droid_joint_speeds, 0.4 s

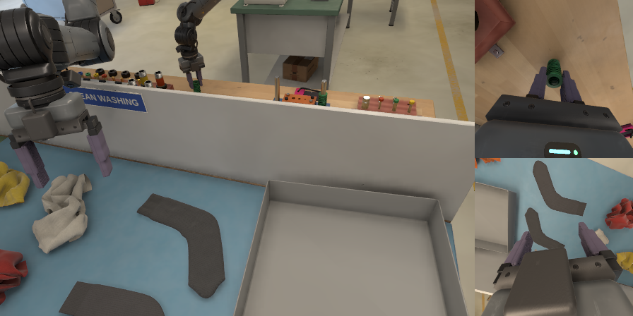R joints 25 -2 -1 92 -6 -103 7, 598 -221 386, 24 0 -97, 0 -100 0, 94. L joints -42 0 -81 56 53 -34 59, -252 -25 60, 0 0 -100, -28 96 0, 30. Torso joints 786. Base. Camera 1017 15 727, -75 6 -66, 16 98 -9

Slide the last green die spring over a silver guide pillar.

[0.00, 0.00, 0.00, 0.00, 0.00, 0.00, 0.00, 0.00, -0.01, 0.34, -0.07, 0.60, 0.19, -0.21, -0.29, 1.00, 0.001, 0.000, 0.000, 0.000]
